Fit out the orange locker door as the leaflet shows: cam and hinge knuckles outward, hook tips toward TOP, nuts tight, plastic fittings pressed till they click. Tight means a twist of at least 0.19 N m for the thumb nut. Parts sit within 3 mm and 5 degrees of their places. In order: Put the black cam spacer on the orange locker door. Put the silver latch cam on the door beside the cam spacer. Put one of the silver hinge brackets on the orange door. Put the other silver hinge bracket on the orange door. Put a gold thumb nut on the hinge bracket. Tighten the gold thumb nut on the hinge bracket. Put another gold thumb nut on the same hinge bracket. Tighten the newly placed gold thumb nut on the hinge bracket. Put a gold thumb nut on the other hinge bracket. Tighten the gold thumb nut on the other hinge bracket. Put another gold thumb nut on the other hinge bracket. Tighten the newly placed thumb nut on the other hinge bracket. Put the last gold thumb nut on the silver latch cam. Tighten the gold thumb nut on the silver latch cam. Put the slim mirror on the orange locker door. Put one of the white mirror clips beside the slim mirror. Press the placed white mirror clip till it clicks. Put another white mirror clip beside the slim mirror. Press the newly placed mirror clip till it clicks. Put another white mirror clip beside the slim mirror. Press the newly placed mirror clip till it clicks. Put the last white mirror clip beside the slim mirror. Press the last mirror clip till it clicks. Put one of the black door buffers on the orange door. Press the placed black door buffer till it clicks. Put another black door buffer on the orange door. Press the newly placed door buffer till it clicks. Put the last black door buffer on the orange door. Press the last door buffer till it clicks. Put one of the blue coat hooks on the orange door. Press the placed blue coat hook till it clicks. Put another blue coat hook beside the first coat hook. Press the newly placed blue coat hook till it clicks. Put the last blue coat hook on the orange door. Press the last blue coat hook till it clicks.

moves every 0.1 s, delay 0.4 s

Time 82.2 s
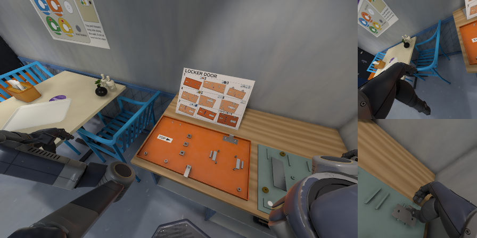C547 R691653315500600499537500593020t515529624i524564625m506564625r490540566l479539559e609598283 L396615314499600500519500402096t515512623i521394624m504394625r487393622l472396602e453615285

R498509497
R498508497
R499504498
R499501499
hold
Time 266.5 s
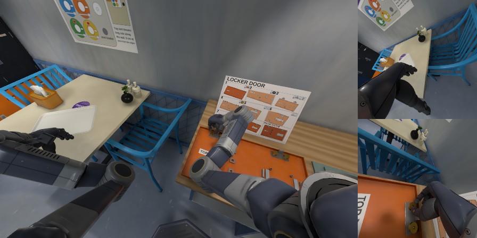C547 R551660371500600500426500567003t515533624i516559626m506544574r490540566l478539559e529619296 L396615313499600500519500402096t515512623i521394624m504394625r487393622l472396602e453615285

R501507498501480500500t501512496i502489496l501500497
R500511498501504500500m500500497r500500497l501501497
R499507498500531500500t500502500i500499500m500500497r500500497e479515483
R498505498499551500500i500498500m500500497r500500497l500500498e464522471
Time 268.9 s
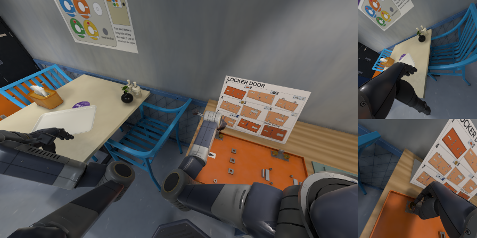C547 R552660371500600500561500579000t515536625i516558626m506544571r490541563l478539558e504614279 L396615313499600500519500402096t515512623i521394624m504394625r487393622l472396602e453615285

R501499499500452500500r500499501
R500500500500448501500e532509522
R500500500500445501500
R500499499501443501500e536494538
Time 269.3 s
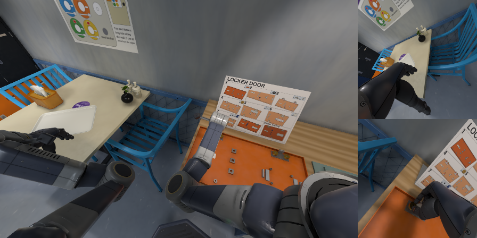C547 R552661371500600500525500597000t515536624i516558626m506544574r490540566l479539560e510619279 L396615313500600500519500402096t515512623i521394624m504394625r487393622l472396602e453615285

R500499499500442501500
R500498500500442501500
R501498499500442501500e540477539
R501499498500445501500
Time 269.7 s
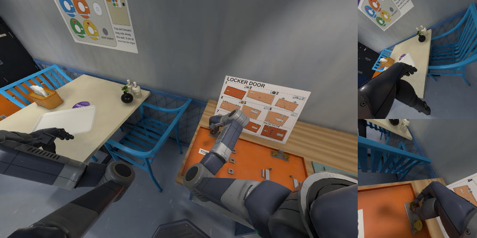C547 R552661371501600499455501589000t515536624i516558626m506544574r490540566l479539560e520622287 L396615313499600500519500402096t515512623i521394624m504394625r487393622l472396602e453615285

R501503498500464501500
R501508497500490500500
R500507497501520500500
R500506498500545500500e469522473
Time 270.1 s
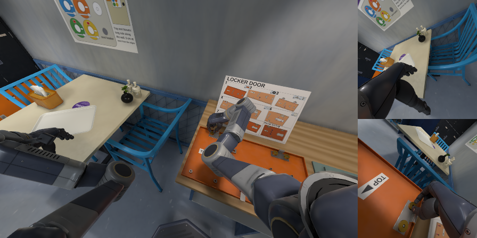C547 R551660371500600500401500512000t515536624i516558626m506544574r490540566l479539560e541612307 L396615313499600500519500402096t515512623i521394624m504394625r487393622l472396602e453614285

R500506498499557500500e461523465
R501506498499560500500e460521460
R501506498499559500500e462518457
R502506497499559500500e465513458
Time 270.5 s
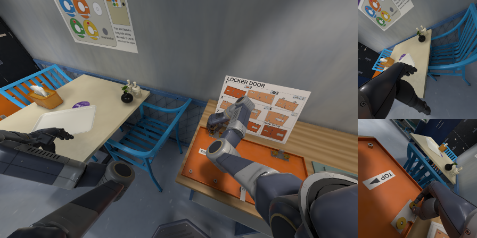C547 R552662372500600501406500533000t514535624i516557625m506544574r490540566l479539560e537615304 L396615313499600500519500402096t515512623i521394624m504394625r487393622l472396602e453615286

R502506497499558500500t502501500i500502501e466505463
R502506497499555499500e467496471
R502506497500551499500e468488482
R501506497500547500500t502501500e471483491
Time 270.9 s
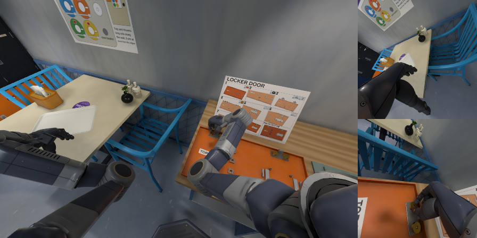C547 R552662372500600500456500590001t514535624i516557625m506544574r490540566l479539560e524621291 L396615314499600500519500402096t515512623i521394624m504394625r487393622l472396602e453615286

R501505498499541500500
R501500499499526500500t502500500i499502500
R502496499500507500500
R502495499500484500500t500499500
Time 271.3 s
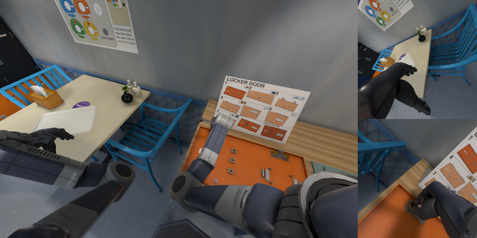C547 R552662372500600501541500591000t515536624i516558626m506544574r490540566l479539560e507617279 L396615314499600500519500402096t515512623i521394624m504394625r487393622l472396602e453615286

R502496498500466500500i500499500
R502498498501458500500t499500500i500499500
R501499499501452500500t499500500
R501500500500448500500e532508524
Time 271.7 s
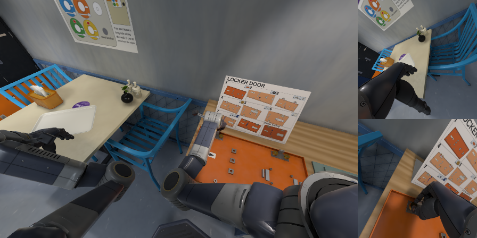C547 R552661371500600500556500583001t516536624i516559626m506544574r490540566l479539560e504614279 L396615313499600500519500402096t515512623i521394624m504394625r487393622l472396602e453615285

R501500500500445501500
R500499500501443501500e537493539
R501499499501442501500
R501498499500442501500
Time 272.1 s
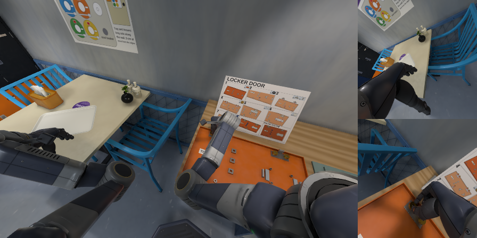C547 R552661371501600499482501598001t515535624i516558626m506544574r490540566l479539560e516621284 L396615313499600500519500402096t515512623i521394624m504394625r487393622l472396602e453615285

R501498498500442501500e541476538
R501500498500448501500
R501505498500470500500
R500508497500496500500
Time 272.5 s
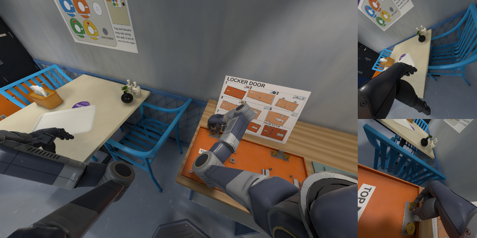C547 R552661371501600500418501558001t515535624i516558626m506544574r490540566l479539560e529619296 L396615313499600500519500402096t515512623i521394624m504394625r487393622l472396602e453615285

R500507497500526500500
R500507498500548500500e467523471
R501507498500557499500e460523464
R502507499499560499500e460521460
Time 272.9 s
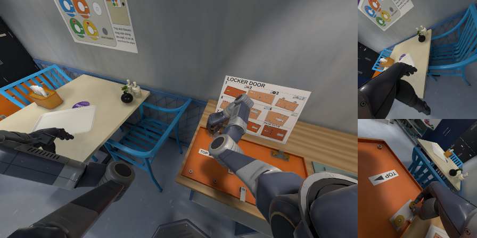C547 R552661371500600500400500502000t515535624i516558625m506544574r490540566l479539560e543610308 L396615313499600500519500402096t515512623i521394624m504394625r487393622l472396602e453615285

R503507498499560499500i499504501e462517458
R503507497499559499500e464511459
R503506497499557500500i499505502e466503465
R504506497499555500500t500501500i499505502e467494474
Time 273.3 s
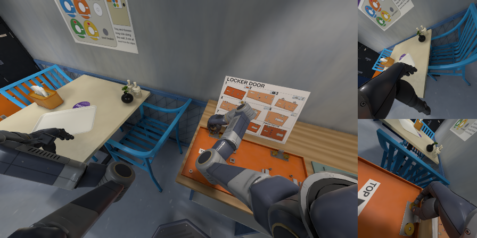C547 R551662372499600501432499574000t515535625i516555625m506544574r490540566l479539560e527620295 L396615314499600500519500402096t515512623i521394624m504394625r487393622l472396602e453615286

R504507497499551499500i499505501e469486484
R504507497499546499500
R503507496499539500500
R503506497500522500500
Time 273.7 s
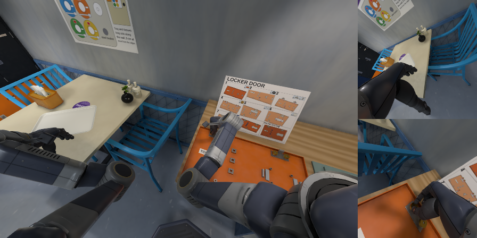C547 R551662372499600500501500600000t515535624i516557625m506544574r490540566l479539560e516621283 L396615314499600500519500402096t515512623i521394624m504394625r487393622l472396602e453615286

hold
R503506496499502500500
Ri499505502
hold
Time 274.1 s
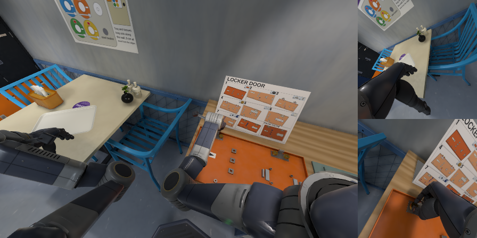C547 R552662372500600501558499581000t515536625i516558625m506544574r490540566l479539560e504614280 L396615314500600500519500402096t515512623i521394624m504394625r487393622l472396602e454615286

R503505497499496500500
R503502497498480500500
R503499498498466500500
R503496500500458501500
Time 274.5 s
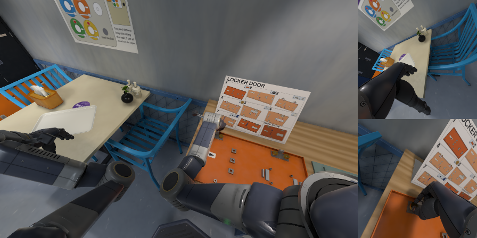C547 R552662372500600501560499580000t515536625i516558625m506544574r490540566l479539560e503614279 L396615314500600500519500402096t515512623i521394624m504394625r487393622l472396602e453615286

R502496500501452501500i500501500e529513516
R502497499501448501500i500497499e532507524
R501499498501445501500
R501499498501443500500i500498499e538494537
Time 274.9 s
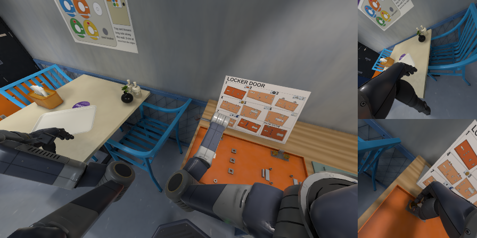C547 R552661371500600499527501596002t515536625i515561627m506544574r490540566l479539560e507617279 L396615313500600500519500402096t515512623i521394624m504394625r487393622l472396602e453615285

R501499499501442500500
R501499500500442501500i500499500
R501499499500442501500e541476538
R502500498500450501500
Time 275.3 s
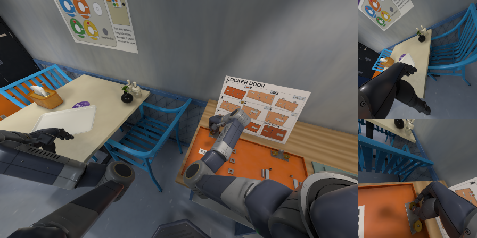C547 R552661371501600499449501586001t515536625i516559626m506544574r490540566l479539560e521621289 L396615313499600500519500402096t515512623i521394624m504394625r487393622l472396602e453615285

R501505497500472501500
R500509497500499500500
R499508497500529500500i500501500
R500508498500550499500e465524470
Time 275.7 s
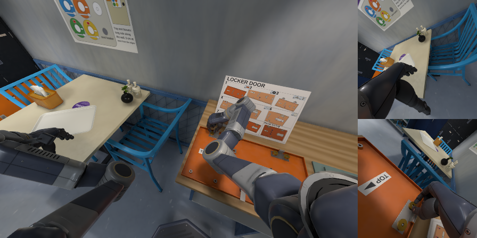C547 R552661371500600500400500508000t515536625i516558626m506544574r490540566l479539560e541611308 L396615313499600500519500402096t515512623i521394624m504394625r487393622l472396602e453615285

R501507499500558499500e459523463
R502507499499560499500i499505501e460520460
R503507498499560500500i499507502e462516458
R503506497499559499500t501500500e464509459 L501499500
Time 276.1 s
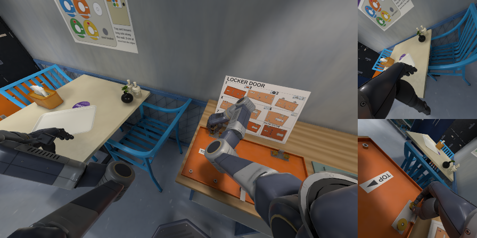C547 R551662372499600500408499539000t515536625i517554624m506544574r490540566l479539560e535615303 L396615313499600500519500402096t515512623i521394624m504394625r487393622l472396602e453615286

R503506497499557499500i498509503e465501465
R503506497500554499500i498509503e466493474
R504506497500550499500i498510503e469486485
R504507498499546499500i498510502
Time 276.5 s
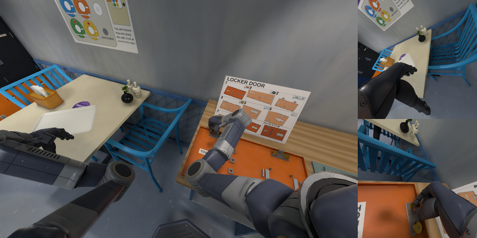C547 R551662372499600500462500593000t514536624i517554624m506544574r490540566l479539560e522621290 L396615314499600500519500402096t515512623i521394624m504394625r487393622l472396602e453615286

R503505498499537499500
R503500498500520499500i498510502
R504496499500500500500i498510503
R503496499500479500500i499504501
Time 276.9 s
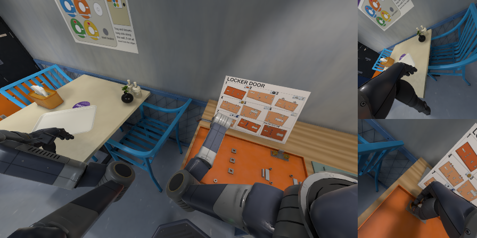C547 R552662372499600500538500592000t515536625i516556625m506544574r490540566l479539560e508617280 L396615314500600500519500402096t515512623i521394624m504394625r487393622l472396602e454615286

R502498498500464500500i501495499
R502499498500455500500i501493498
R501499499501450500500e530513517
R501499500501447501500
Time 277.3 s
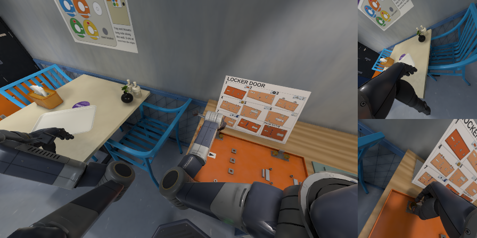C547 R552661371500600499547501588004t515536625i515565627m506544574r490540566l479539560e504614279 L396615313499600500519500402096t515512623i521394624m504394625r487393622l472396602e453615285

R500499500500444501500e537499534
R501500499500443500500
R501499499501442501500e540486539
R501499499501442501500
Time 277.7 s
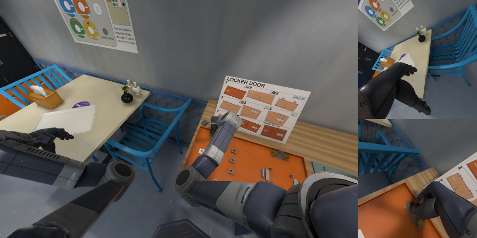C547 R552661371500600499475501597001t515536625i516559625m506544574r490540566l479539560e516620286 L396615313499600500519500402096t515512623i521394624m504394625r487393622l472396602e453615285

R500498499500442501500
R501501498500454500500
R502507497500477500500
R500509497500505500500
